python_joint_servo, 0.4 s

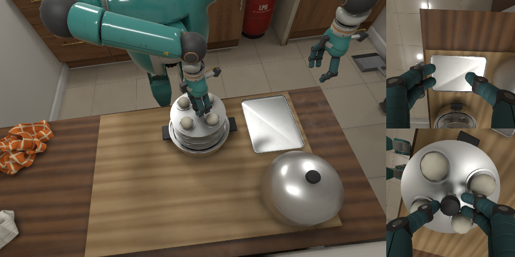R joints 130 37 -101 90 120 -73 55, 459 9 196, 0 0 -100, 96 27 0, 31, tips 0 -25 146, 12 24 147, -12 23 146. L joints 114 89 -91 89 -72 92 13, 486 409 244, 0 0 -100, 98 -19 0, 46, tips 0 32 146, 12 -31 147, -12 -31 146. Torso joints 457. Base. Camera 887 -83 805, -50 8 -86, 27 96 -7
right.servo_j([2.273, 0.650, -1.762, 1.570, 2.089, -1.276, 0.963])
right.gripper.move(0.031)
right.move_thumb(0.000, -0.025, 0.146)
right.move_index(0.012, 0.024, 0.147)
right.move_middle(-0.012, 0.023, 0.146)
left.servo_j([1.992, 1.545, -1.584, 1.555, -1.253, 1.610, 0.228])
left.gripper.move(0.046)
left.move_thumb(0.000, 0.032, 0.146)
left.move_index(0.012, -0.031, 0.147)
left.move_middle(-0.012, -0.031, 0.146)
torso.move(0.457)
base.move(0.000, 0.000, 0.000)

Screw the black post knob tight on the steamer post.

right.servo_j([2.172, 0.662, -1.627, 1.570, 1.986, -1.362, 0.067])
right.gripper.move(0.032)
right.move_middle(-0.012, 0.024, 0.146)
left.servo_j([1.988, 1.543, -1.586, 1.553, -1.253, 1.607, 0.227])
torso.move(0.458)
